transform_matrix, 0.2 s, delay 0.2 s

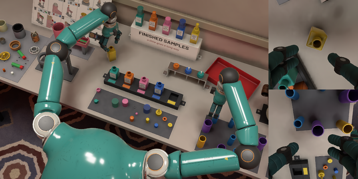R 456 -383 179, -1 1 -100, -100 6 1, 47, tips 0 -33 145, 12 31 147, -12 31 147. L 668 191 127, 0 -1 -100, 89 -46 0, 47, tips 0 32 145, 12 -31 147, -12 -32 147. Base. Camera -411 -304 1520, 52 18 -84, 35 -94 2
right matrix: -0.062 -0.998 -0.009 0.456 -0.998 0.062 0.007 -0.383 -0.006 0.009 -1.000 0.179; gripper: 0.047; thumb: 0.000 -0.033 0.145; index: 0.012 0.031 0.147; middle: -0.012 0.031 0.147
left matrix: 0.465 0.885 -0.001 0.668 0.885 -0.465 -0.006 0.191 -0.006 0.002 -1.000 0.127; gripper: 0.047; thumb: 0.000 0.032 0.145; index: 0.012 -0.031 0.147; middle: -0.012 -0.032 0.147
base: 0.000 0.000 0.000

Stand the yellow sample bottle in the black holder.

right matrix: -0.062 -0.998 -0.009 0.456 -0.998 0.062 0.007 -0.383 -0.007 0.010 -1.000 0.179; gripper: 0.048; index: 0.012 0.032 0.147; middle: -0.012 0.032 0.147
left matrix: 0.683 0.731 0.005 0.680 0.731 -0.683 -0.007 0.198 -0.001 0.009 -1.000 0.113; thumb: 0.000 0.033 0.145; index: 0.012 -0.032 0.147
